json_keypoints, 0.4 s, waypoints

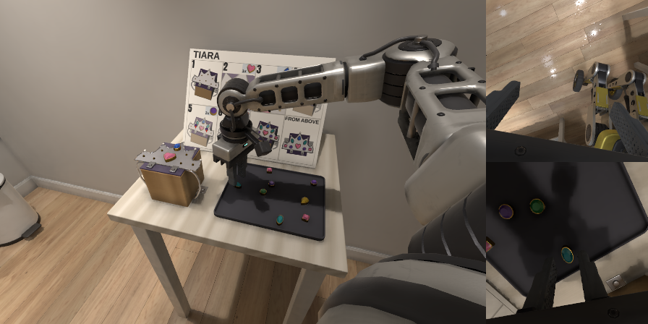R 442 -307 800, 0 0 -100, -25 97 0, 27. L 259 362 1090, 0 0 -100, 0 -100 0, 110. Base. Head -39 39. Camera 106 -54 1190, 60 -49 -63, -63 -78 0
{"right": {"points": [442.6, -306.7, 920.2, 448.2, -329.7, 800.2, 436.5, -284.1, 800.2]}, "left": {"points": [258.7, 361.9, 1209.6, 258.7, 296.9, 1089.6, 258.8, 426.9, 1089.6]}, "base": [0.0, 0.0, 0.000], "head": [-0.680, 0.684]}

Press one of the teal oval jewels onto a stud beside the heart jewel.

{"right": {"points": [443.3, -306.7, 901.4, 448.8, -329.6, 781.4, 437.3, -284.0, 781.4]}, "left": {"points": [258.2, 362.5, 1209.7, 258.2, 297.5, 1089.7, 258.2, 427.5, 1089.7]}, "head": [-0.666, 0.684]}
